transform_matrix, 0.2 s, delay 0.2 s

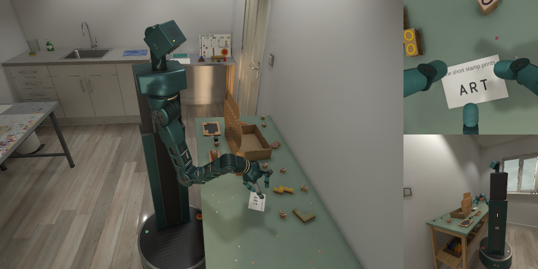R 342 362 94, 23 39 -89, 19 -91 -36, 56, tips 0 -37 152, 31 18 152, -32 18 152. Base. Camera 999 -138 929, -79 26 -55, 32 95 -1
matrix: 0.955 0.192 0.226 0.342 0.091 -0.915 0.394 0.362 0.282 -0.356 -0.891 0.094; gripper: 0.056; thumb: 0.000 -0.037 0.152; index: 0.031 0.018 0.152; middle: -0.032 0.018 0.152
base: 0.000 0.000 0.000

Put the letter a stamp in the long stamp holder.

matrix: 0.937 0.342 0.068 0.301 0.279 -0.851 0.444 0.457 0.210 -0.397 -0.893 0.097; middle: -0.032 0.019 0.152
